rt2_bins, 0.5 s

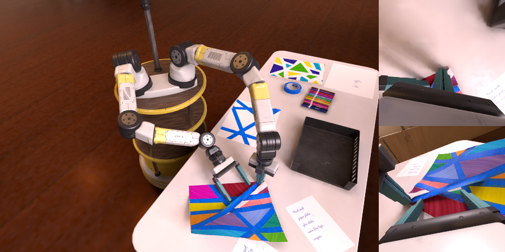R 761 249 18, 74 36 -56, 44 -90 0, 110. L 736 363 18, 3 2 -100, 75 66 4, 1. Camera 1220 3 929, -71 9 -70, 19 98 -7

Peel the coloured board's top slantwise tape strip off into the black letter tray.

0 119 128 128 128 128 113 0 127 129 128 128 128 128 254
